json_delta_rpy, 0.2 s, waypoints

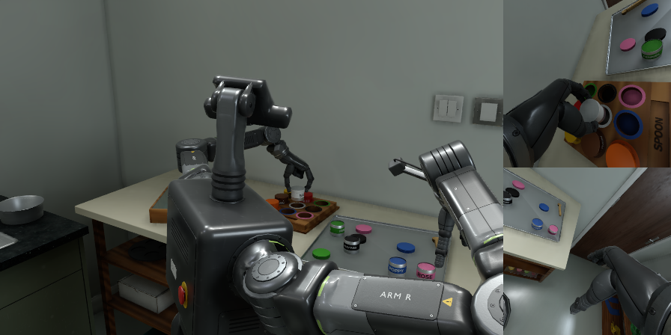R 416 -185 231, 0 0 -100, 94 34 0, 96, tips 15 -12 123, 21 106 124, 4 106 125, -13 107 122, -28 104 102. L 474 596 93, 0 0 -100, -97 24 0, 44, tips 15 -16 124, 24 -76 125, 7 -76 126, -10 -43 56, -22 -42 51. Base. Camera -221 -781 646, 34 89 -29, 93 -36 -1

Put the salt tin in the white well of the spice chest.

{"right": {"position": {"x": 0.1, "y": -0.3, "z": -0.1}, "rotation": {"roll": 0.1, "pitch": 0.1, "yaw": 0.0}}, "left": {"position": {"x": -0.9, "y": 2.4, "z": -8.5}, "rotation": {"roll": 0.2, "pitch": 0.1, "yaw": 0.1}, "grip": 0.31, "thumb": {"thumb_x": 2.0, "thumb_y": -26.8, "thumb_z": -6.1}, "index": {"index_x": -1.6, "index_y": 12.8, "index_z": -2.2}, "middle": {"middle_x": -0.4, "middle_y": 14.0, "middle_z": -4.0}, "ring": {"ring_x": -0.1, "ring_y": -0.2, "ring_z": -0.3}, "little": {"little_x": 0.7, "little_y": 0.8, "little_z": 0.4}}, "base": {"forward": -0.2, "left": 0.0, "turn_left": 0.0}}
